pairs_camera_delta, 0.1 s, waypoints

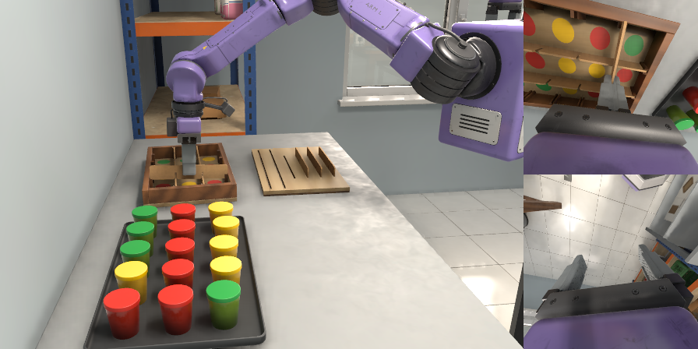R 710 -414 1468, 1 94 35, -84 19 -50, 94. L -162 -13 1096, -4 94 33, 17 33 -93, 2. Base. Camera 425, -1 -94 -35

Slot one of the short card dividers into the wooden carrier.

R: position x=+1 y=+0 z=+0 | L: position x=-1 y=+12 z=+4 rotation rx=+0.5 ry=+0.9 rz=-2.4 grip=-2 | base forward=+0 left=+0 turn_left=+0.0
